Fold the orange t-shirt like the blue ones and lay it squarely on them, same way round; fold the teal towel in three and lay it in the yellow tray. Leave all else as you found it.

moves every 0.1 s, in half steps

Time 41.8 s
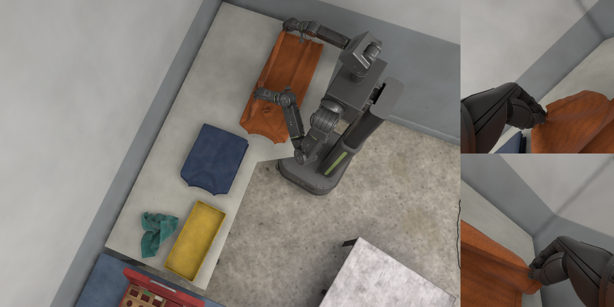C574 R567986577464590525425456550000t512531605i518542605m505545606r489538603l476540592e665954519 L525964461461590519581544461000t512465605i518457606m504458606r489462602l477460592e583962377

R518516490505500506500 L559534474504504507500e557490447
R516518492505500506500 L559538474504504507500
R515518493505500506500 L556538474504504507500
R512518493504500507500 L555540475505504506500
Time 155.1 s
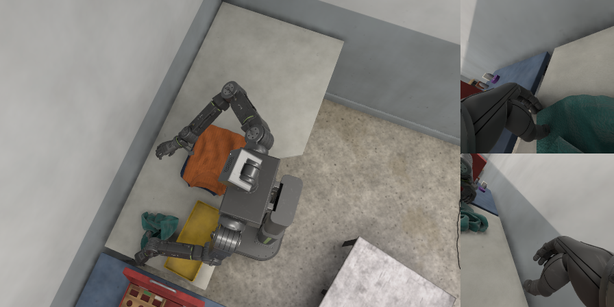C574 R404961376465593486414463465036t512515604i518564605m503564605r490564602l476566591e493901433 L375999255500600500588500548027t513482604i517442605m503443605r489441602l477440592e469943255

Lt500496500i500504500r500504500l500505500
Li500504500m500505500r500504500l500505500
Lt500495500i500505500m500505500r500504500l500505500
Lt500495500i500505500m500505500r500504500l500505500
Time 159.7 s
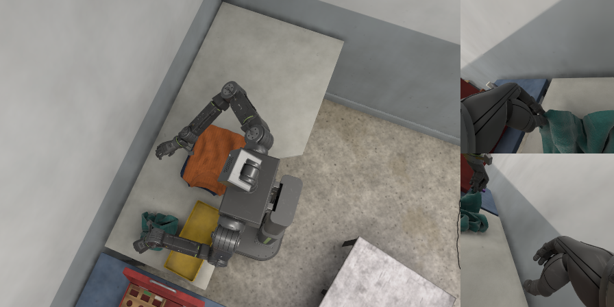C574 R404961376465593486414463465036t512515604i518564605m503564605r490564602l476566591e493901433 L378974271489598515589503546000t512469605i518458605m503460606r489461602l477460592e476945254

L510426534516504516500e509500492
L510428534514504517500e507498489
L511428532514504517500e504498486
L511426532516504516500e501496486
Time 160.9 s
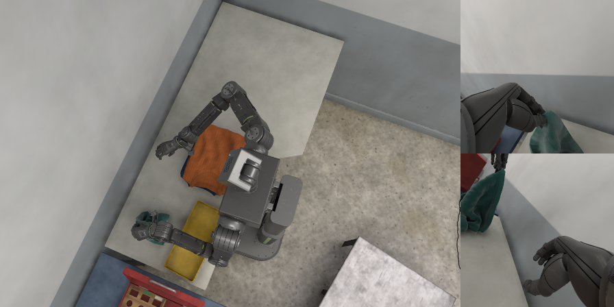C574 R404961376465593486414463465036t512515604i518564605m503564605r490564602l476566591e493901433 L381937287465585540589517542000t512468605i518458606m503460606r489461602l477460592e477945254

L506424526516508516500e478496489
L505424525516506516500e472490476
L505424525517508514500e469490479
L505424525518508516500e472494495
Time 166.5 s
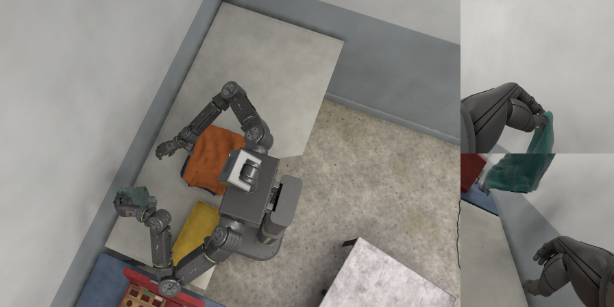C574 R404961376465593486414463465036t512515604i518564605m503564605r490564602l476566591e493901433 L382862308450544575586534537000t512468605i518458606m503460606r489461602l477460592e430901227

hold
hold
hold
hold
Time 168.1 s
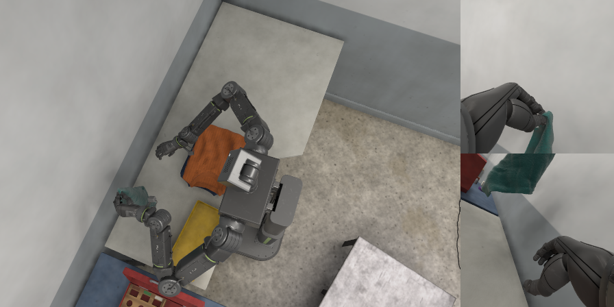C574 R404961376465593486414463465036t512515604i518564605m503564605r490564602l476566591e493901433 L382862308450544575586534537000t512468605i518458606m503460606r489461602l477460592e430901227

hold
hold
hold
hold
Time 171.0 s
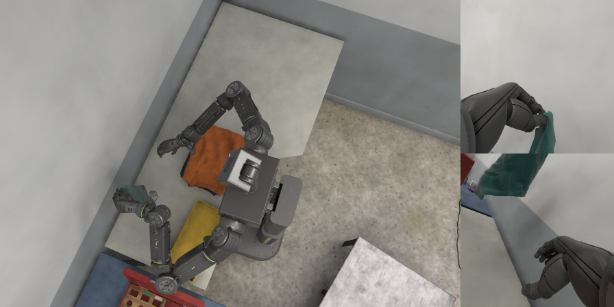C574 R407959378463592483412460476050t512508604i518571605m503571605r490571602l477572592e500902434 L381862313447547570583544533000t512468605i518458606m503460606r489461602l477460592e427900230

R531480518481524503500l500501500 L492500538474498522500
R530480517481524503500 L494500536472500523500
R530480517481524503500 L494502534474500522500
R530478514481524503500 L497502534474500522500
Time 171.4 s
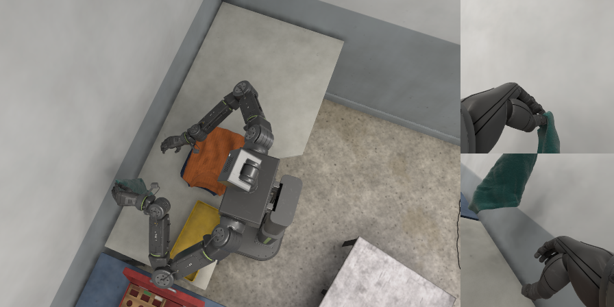C574 R412956381460589479410458492050t512508604i518571605m503571605r490571602l477573592e508905435 L379863319440550562576559526000t512468605i518458606m503460606r489461602l477460592e424899235

R529478513481524503500 L496502532474500522500
R526480509481524503500 L497502531472500523500
R525480508481524503500 L499502530472500523500
R524482504481524503500 L502502527475500523500e490488516
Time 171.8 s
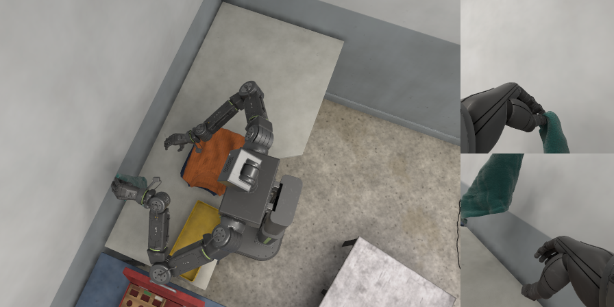C574 R415953383456586475410457507050t512508604i518571605m503571605r490571602l477573592e515906435 L378863323434551555569570517000t512468604i518458606m503460606r489461602l477460592e422899239

R524482501481524503500 L502502524475500523500
R524482498481526503500 L505500522475498523500
R523482496478524505500 L507502518478496521500
R522482495478524508500 L510502518483494517500
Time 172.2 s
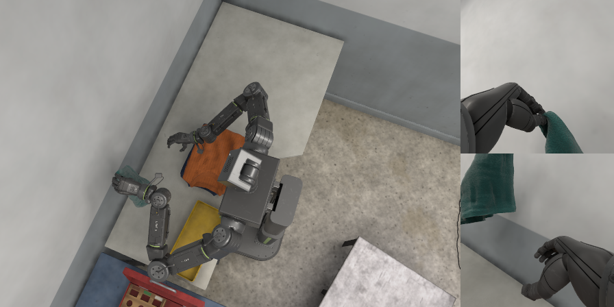C574 R419950383452583473413457524050t512508604i518571605m503571605r490571602l477573592e519908435 L377864327427550547560580507000t513468604i518458606m503460606r489461602l477460592e420897241

R520482493478524511500 L508502516489492515500
R519482492479524512500e521520488 L510502518490492513500e497518534
R519482492477522514500 L510502518493490514500e503540544
R519484492477522514500 L508504516493490514500e511556554
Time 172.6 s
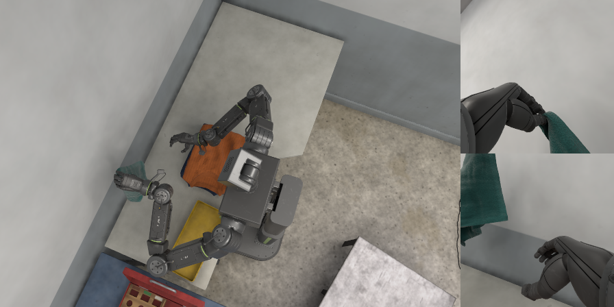C574 R422946382443576470420457541050t512508604i518571605m503571605r490571602l477573592e523911433 L378864330421547541552585503000t513467604i518458606m503460606r489461602l477460592e420900246

R521484491477522514500 L507504515493490514500e514554551
R519484489477524514500 L509504514493490514500e513542547
R519484489477524514500 L510504512492488515500e509530536
R518484487477524514500 L509504511492488515500e508524535
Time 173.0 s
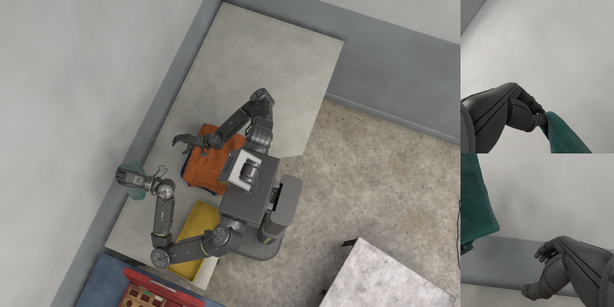C574 R424943381433567468431458558050t512508604i518571605m503571605r490571602l477573592e527915430 L379865333415542533545589502000t513467604i518458606m503460606r489461602l477460592e422907254

R518486487477522514500 L507504512493490514500e508522532
R517486486477522514500 L506504513493490514500e510524531
R517486486477522514500 L507504512493490514500e510522528
R516486484477524514500 L509502511492490515500e512522527
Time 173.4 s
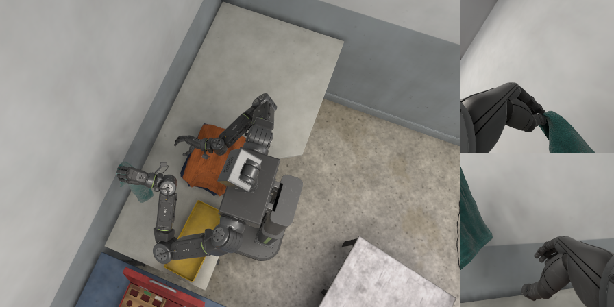C574 R427941379424557469442462572050t512508604i518571605m503571605r490571602l477573592e530920425 L380866335410536526538593501000t513467604i518458606m503460606r489461602l477460592e423911259

R516486484477524514500 L508504509490490513500e513522525
R513486481477524514500 L508502509493490514500e513522525
R513486481477522514500 L506502508493490514500e514520523
R512486480479520512500 L506504508493490514500e512520521
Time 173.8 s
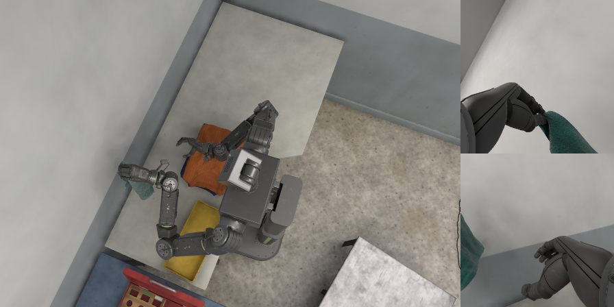C574 R429938377416547473455468583050t512508604i518571605m503571605r490571602l477573592e532926419 L381866337407530519531595498000t513467604i518458606m503460606r489461602l477460592e425915263

R512490483482516510500 L504504505493492511500t506461474e514520517
R508492485487514506500 L504502502496494508500
R505494491493508504500 L503500500
hold
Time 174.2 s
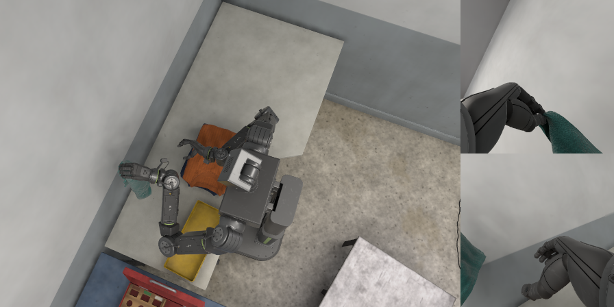C574 R430937374412542476463474589050t512508604i518571605m503571605r490571602l477573592e533930413 L381867338405526514526597497000t513467604i518458606m503460606r489461602l477460592e427917265

R502498496498502501500
hold
hold
hold
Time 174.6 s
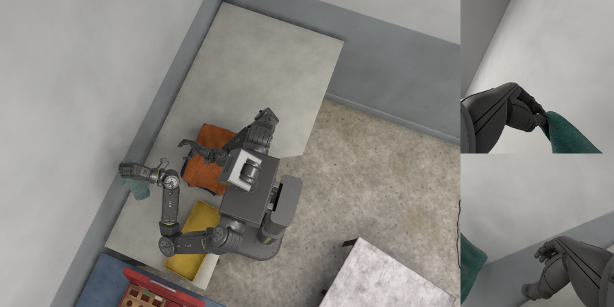C574 R430937374412541477464474590050t512508604i518571605m503571605r490571602l477573592e533931413 L381867338404526514525597497000t513467604i518458606m503460606r489461602l477460592e427917265

hold
hold
L502498496
hold
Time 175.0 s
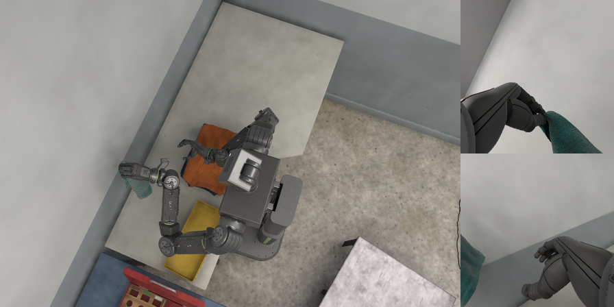C574 R430937374412541477464474590050t512508604i518571605m503571605r490571602l477573592e533931413 L381867338404526514525597497000t513467604i518458606m503460606r489461602l477460592e427917265

hold
hold
hold
B498497500
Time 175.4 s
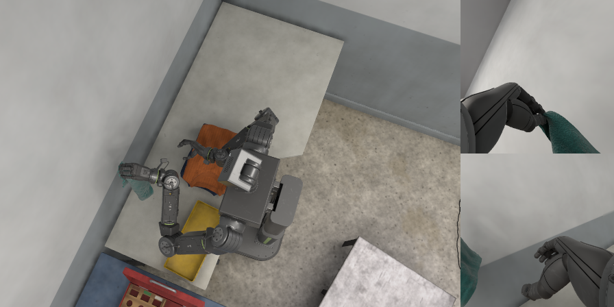C574 R430937374412541477464474590050t512508604i518571605m503571605r490571602l477573592e533931413 L381866337404526514525597497000t513467604i518458606m503460606r489461602l477460592e427917265

B494491500
B488481499
B482472499
B476463498
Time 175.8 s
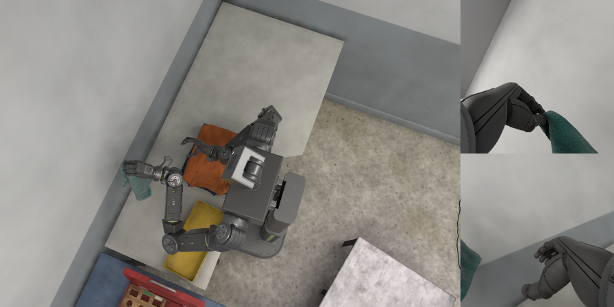C574 R435937378412541477465474590050t512508604i518571605m503571605r490571602l477573592e539931418 L386867341405526515526597497000t513467604i518458606m503460606r489461602l477460592e433917270

R509498508 L512496508498500501500 B471455498
B468449498
B465445498
B464443497
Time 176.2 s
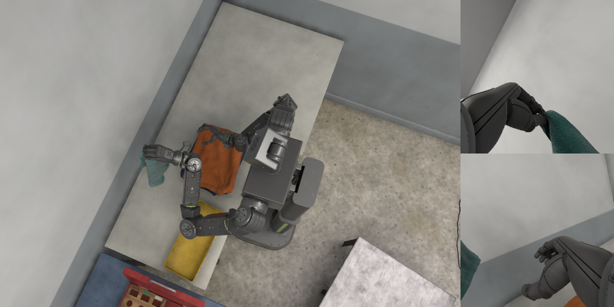C574 R453936393412541477465474590050t512508604i518571605m503571605r490571602l477573592e559931433 L404866356405526515525597496000t513467604i518458606m503460606r489461602l477460592e452917286

B463442497
B463442498
L502498499 B464444498
B467448498
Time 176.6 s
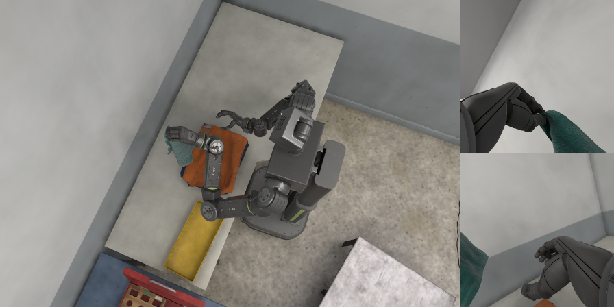C574 R476937412412541478466474590050t512508604i518571605m503571605r490571602l477573592e582931451 L426867376405526516525597496000t513467604i518458606m503460606r489461602l477460592e474917305

B471454498
B475461498
B480469498
B486478499
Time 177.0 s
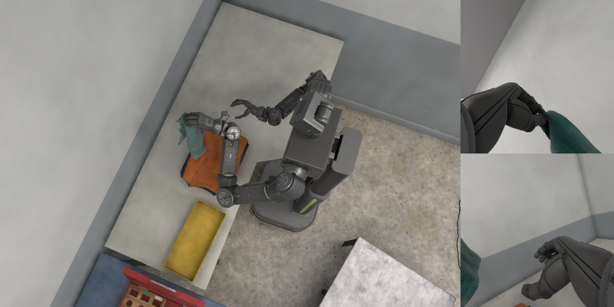C574 R495937428411541479466474591050t512508604i518571605m503571605r490571602l477573592e598931463 L445866392405526516525597496000t513467604i518458606m503460606r489461602l477460592e489917317

B492488500
B496494500
B497492499
B494482499
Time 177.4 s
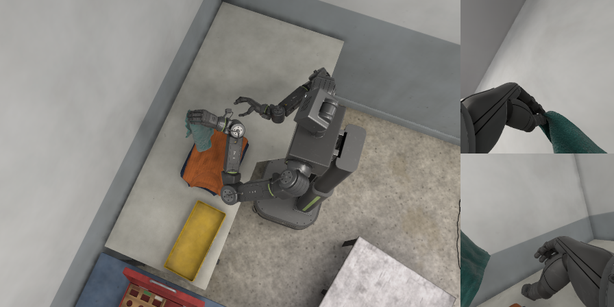C574 R498937430411541479466474591050t512508604i518571605m503571605r490571602l477573592e602931466 L448867394405526516526597496000t513467604i518458606m503460606r489461602l477460592e493917321

B489471498
B484461498
B481452497
B479445496
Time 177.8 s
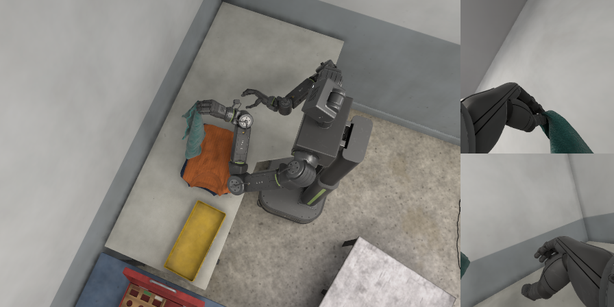C574 R509937443411541479467474591050t512508604i518571605m503571605r490571602l477573592e613930479 L459866408405526517525597496000t513467604i518458606m503460606r489461602l477460592e503917334

B477441496
B476439496
B475437496
B476437496
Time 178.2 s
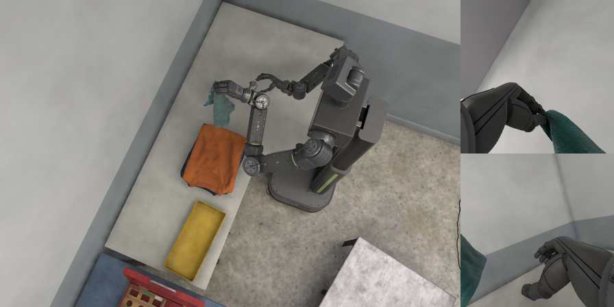C574 R528937465411541480468474591050t512508604i518571605m503571605r490571602l477573592e632931499 L477867430405526518525597495000t513467604i518458606m503460606r489461602l477460592e521917356

B476440496
B478444496
B480450497
B484458498
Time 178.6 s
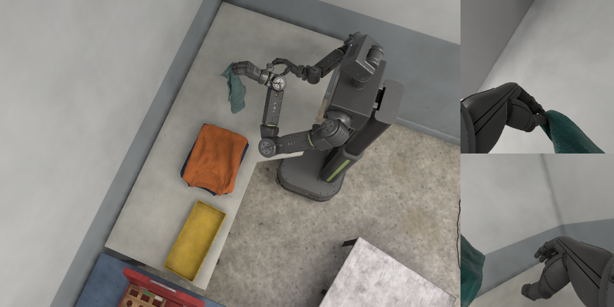C574 R546937485411541481469474592050t512508604i518571605m503571605r490571602l477573592e650931518 L496866451405525519525597495000t513467604i518458606m503460606r489461602l477460592e537917376

B487467498
B491477498
B495487499
hold
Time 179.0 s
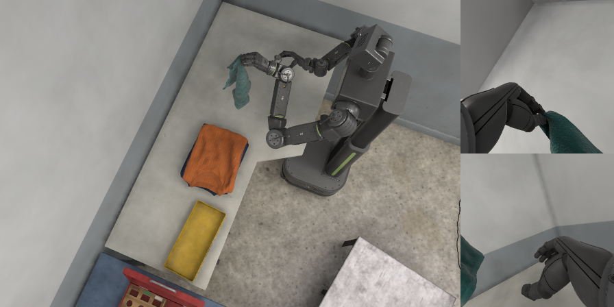C574 R554937494411541482469474592050t512508604i518571605m503571605r490571602l477573592e658931526 L503866460405526520525597495000t513467604i518458606m503460606r489461602l477460592e545917384

hold
hold
hold
hold
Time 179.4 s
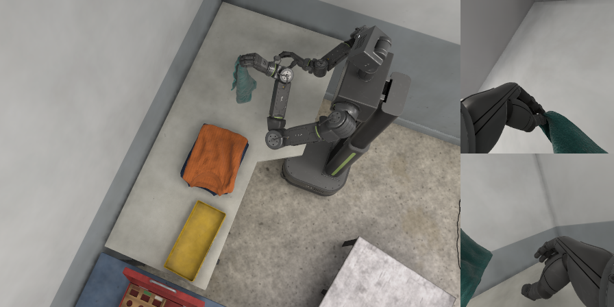C574 R553937493411541482469474592050t512508604i518571605m503571605r490571602l477573592e658931526 L502867459405526520525597495000t513467604i518458606m503460606r489461602l477460592e545917384

hold
hold
hold
hold
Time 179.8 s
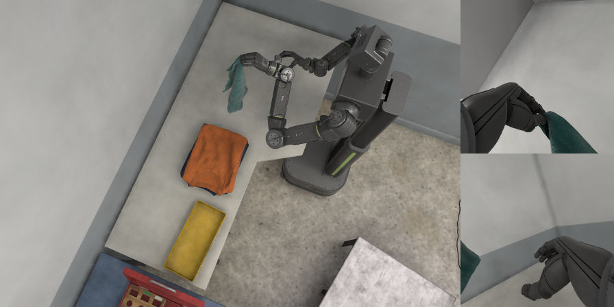C574 R554937494411541482469474592050t512508604i518571605m503571605r490571602l477573592e658931526 L503866460405526520525597495000t513467604i518458606m503460606r489461602l477460592e545917385

hold
hold
hold
hold
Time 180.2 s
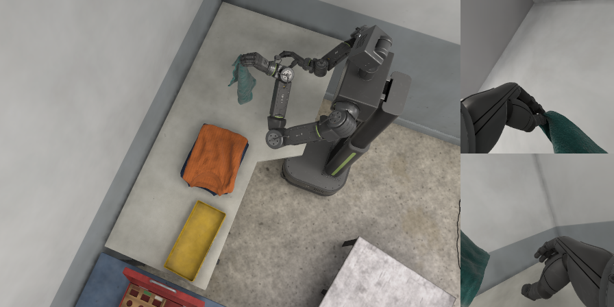C574 R554937494411541482469474592050t512508604i518571605m503571605r490571602l477573592e658931526 L503866459405526520525597495000t513467604i518458606m503460606r489461602l477460592e545917385

hold
hold
hold
hold
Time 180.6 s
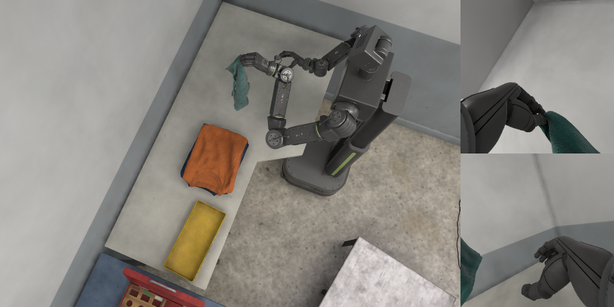C574 R554937494411541482469474592050t512508604i518571605m503571605r490571602l477573592e658931526 L503867459405526520525597495000t513467604i518458606m503460606r489461602l477460592e545917385

hold
hold
hold
hold
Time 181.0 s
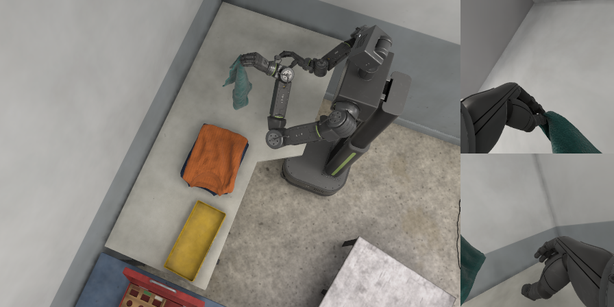C574 R554937494411541482469474592050t512508604i518571605m503571605r490571602l477573592e658931526 L503866459405526520525597495000t513467604i518458606m503460606r489461602l477460592e545917385

hold
hold
hold
hold
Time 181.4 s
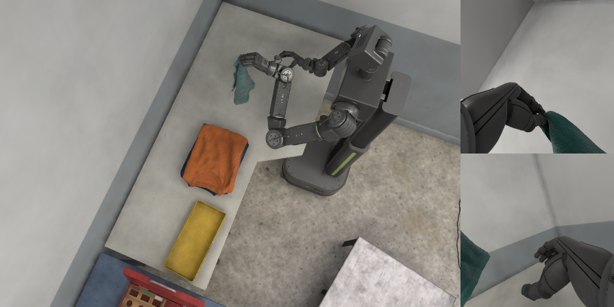C574 R554937494411541482469474592050t512508604i518571605m503571605r490571602l477573592e658931526 L503866459405526520525597495000t513467604i518458606m503460606r489461602l477460592e545917385

hold
hold
hold
hold
